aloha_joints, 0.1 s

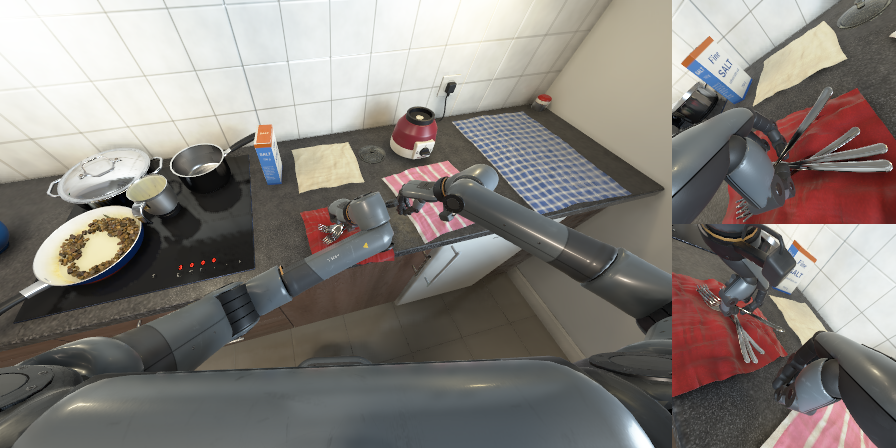R joints 18 67 -35 114 69 -43 -7, 546 -226 972, 6 6 -100, 70 71 8, 0, tips 16 43 123, 24 53 125, 6 52 125, -13 51 121. L joints 32 2 -57 81 -10 -99 94, 536 -44 926, 0 0 -100, -83 -55 0, 0, tips 18 -36 106, 25 -56 107, 6 -45 63, -14 -43 56. Torso joints 777. Base. Head -2 55. Camera 122 -3 1521, 57 -2 -82, -3 -100 0
[0.554, 0.035, -0.990, 1.422, -0.171, -1.725, 1.637, 0.00, 0.018, -0.036, 0.106, 0.025, -0.056, 0.107, 0.006, -0.045, 0.063, -0.014, -0.043, 0.056, 0.312, 1.166, -0.609, 1.988, 1.202, -0.752, -0.131, 0.00, 0.016, 0.043, 0.123, 0.024, 0.053, 0.125, 0.006, 0.052, 0.125, -0.013, 0.051, 0.121, 0.777, 0.000, 0.000, 0.000, -0.033, 0.961]

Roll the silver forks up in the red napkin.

[0.557, 0.033, -0.984, 1.431, -0.171, -1.735, 1.631, 0.00, 0.018, -0.039, 0.106, 0.025, -0.054, 0.107, 0.006, -0.045, 0.063, -0.013, -0.042, 0.057, 0.313, 1.166, -0.609, 1.988, 1.202, -0.752, -0.131, 0.00, 0.016, 0.044, 0.122, 0.024, 0.051, 0.124, 0.006, 0.050, 0.124, -0.013, 0.051, 0.121, 0.777, 0.000, 0.000, 0.000, -0.033, 0.961]
